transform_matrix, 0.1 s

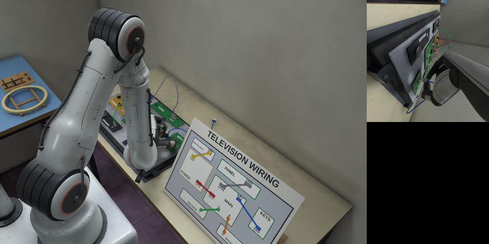R 539 231 68, 86 -1 -52, 0 100 -1, 2, tips 24 49 155, 26 81 158, 9 64 90, -14 61 80, -31 59 73. Base. Camera 9 -507 967, 47 58 -67, 78 -63 0
matrix: -0.516 0.002 0.856 0.539 -0.006 1.000 -0.006 0.231 -0.856 -0.009 -0.516 0.068; gripper: 0.002; thumb: 0.024 0.049 0.155; index: 0.026 0.081 0.158; middle: 0.009 0.064 0.090; ring: -0.014 0.061 0.080; little: -0.031 0.059 0.073
base: 0.000 0.000 0.000

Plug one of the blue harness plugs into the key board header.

matrix: -0.518 0.003 0.855 0.538 -0.005 1.000 -0.007 0.231 -0.855 -0.008 -0.518 0.068; gripper: 0.000; thumb: 0.025 0.053 0.154; index: 0.027 0.076 0.155; middle: 0.009 0.063 0.092; ring: -0.014 0.060 0.082; little: -0.030 0.059 0.075
